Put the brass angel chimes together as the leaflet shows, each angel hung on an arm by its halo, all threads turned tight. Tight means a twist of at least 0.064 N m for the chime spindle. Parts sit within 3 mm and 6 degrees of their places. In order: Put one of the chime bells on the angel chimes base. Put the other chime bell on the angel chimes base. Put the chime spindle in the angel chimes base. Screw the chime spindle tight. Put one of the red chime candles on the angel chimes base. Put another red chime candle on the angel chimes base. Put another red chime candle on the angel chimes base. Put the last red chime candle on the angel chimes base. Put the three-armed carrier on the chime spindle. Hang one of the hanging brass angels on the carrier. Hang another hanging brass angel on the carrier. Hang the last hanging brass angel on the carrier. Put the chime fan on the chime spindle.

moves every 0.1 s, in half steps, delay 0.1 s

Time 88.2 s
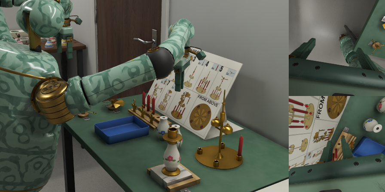C520 R530624603501600499462500408024e510579535 L413612679500600500554500416110e342549665

R421526559
R429526550
R444524538
R458520526
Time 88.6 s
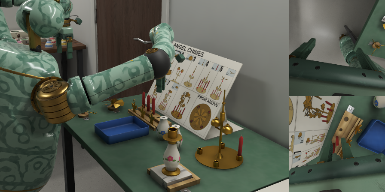C520 R516630614501600499462500408024e508582543 L413612679500600500554500416110e342549665

R471514515
R486510507
hold
hold
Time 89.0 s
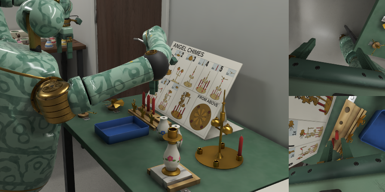C520 R512632617501600500462500408024e508584545 L413612679500600500554500416110e342549665

hold
R497514499
R497530499
R499540498
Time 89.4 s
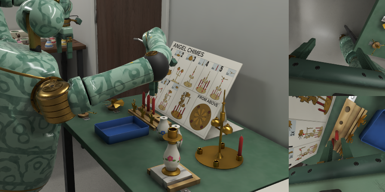C520 R511636617500600500462500408024e508586545 L413612679500600500554500416110e342549665

R500542500
R499530498
R499516498
hold
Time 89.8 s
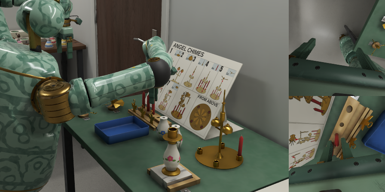C520 R512642617500600500462500408024e509589545 L413612679500600500554500416110e342549665

R500500500
R500500500501500502476
hold
hold
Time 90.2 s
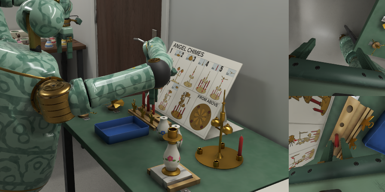C520 R512643617500600500462500408011e510590545 L413612679500600500554500416110e342549665

hold
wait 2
R497482499
R500466496499498498500
R508458480499492498500
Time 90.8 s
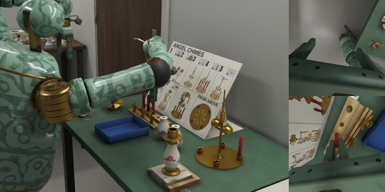C520 R512640617500600500462500407011e509589545 L413612679500600500554500416110e342549665

R518456461500484500500
R528456438501478502500
R537458420500476500500
R541464410500474500500
